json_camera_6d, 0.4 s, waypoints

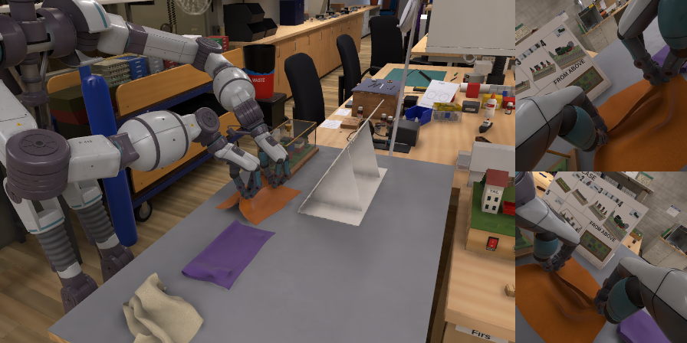R -34 62 1224, 5 88 48, 96 8 -25, 0, tips 19 52 151, 30 61 154, 6 62 152. L 56 35 1362, 4 90 43, -80 -24 56, 0, tips 20 -45 154, 28 -64 155, 5 -65 155. Base. Camera 1506, -3 -90 -44
{"right": {"position": [-0.034, 0.062, 1.224], "rotation": [0.261, -0.470, 0.843, 0.964, 0.085, -0.251], "gripper": 0.000, "thumb": [0.019, 0.052, 0.151], "index": [0.030, 0.061, 0.154], "middle": [0.006, 0.062, 0.152]}, "left": {"position": [0.056, 0.035, 1.362], "rotation": [-0.602, 0.366, -0.710, -0.798, -0.235, 0.556], "gripper": 0.000, "thumb": [0.020, -0.045, 0.154], "index": [0.028, -0.064, 0.155], "middle": [0.005, -0.065, 0.155]}, "base": [0.000, 0.000, 0.000]}

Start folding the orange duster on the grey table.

{"right": {"position": [-0.035, 0.061, 1.223], "rotation": [0.261, -0.470, 0.843, 0.964, 0.085, -0.251], "gripper": 0.000, "thumb": [0.023, 0.065, 0.147], "index": [0.029, 0.050, 0.150], "middle": [0.006, 0.062, 0.152]}, "left": {"position": [0.054, 0.000, 1.350], "rotation": [-0.603, 0.365, -0.709, -0.797, -0.236, 0.556], "gripper": 0.000, "thumb": [0.023, -0.067, 0.147], "index": [0.028, -0.049, 0.149], "middle": [0.006, -0.058, 0.151]}, "base": [0.000, 0.000, 0.000]}
